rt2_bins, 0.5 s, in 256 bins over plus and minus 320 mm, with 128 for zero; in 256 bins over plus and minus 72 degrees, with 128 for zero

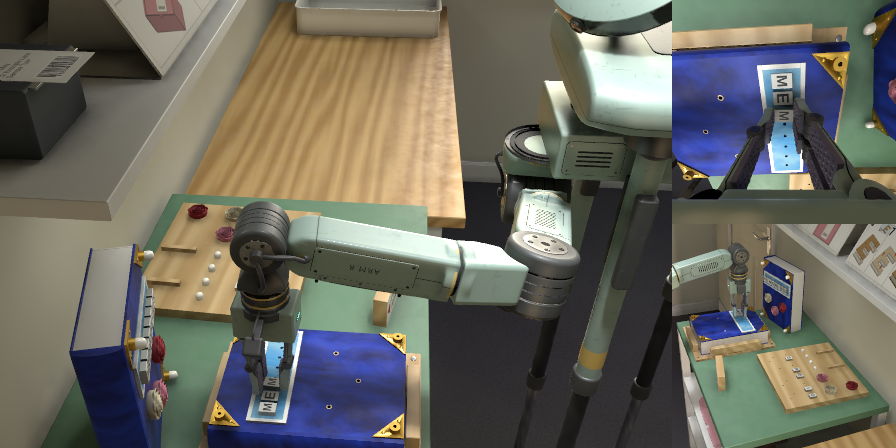R 635 397 103, 0 1 -100, 100 -6 0, 23. Base. Camera 473 1080 867, 8 -81 -58, -100 -10 -1

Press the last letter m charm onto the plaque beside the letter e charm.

0 128 128 127 128 128 131 255 128 128 128
